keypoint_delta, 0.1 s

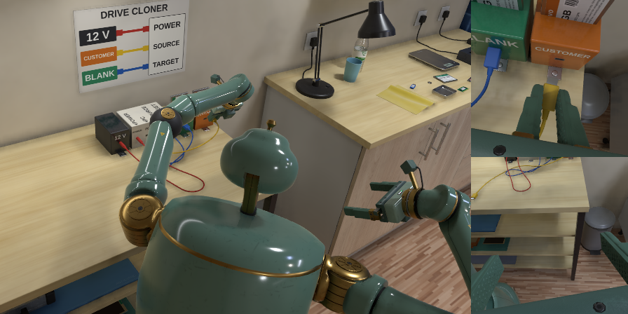R 396 715 904, -60 50 63, 67 -11 73, 110. L 23 853 1458, -34 82 47, 83 1 56, 16. Base. Camera 938, 7 57 82, 99 -12 0

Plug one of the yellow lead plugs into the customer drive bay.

R500500500500500500500500500 L505510517479498488506499504 B500500500
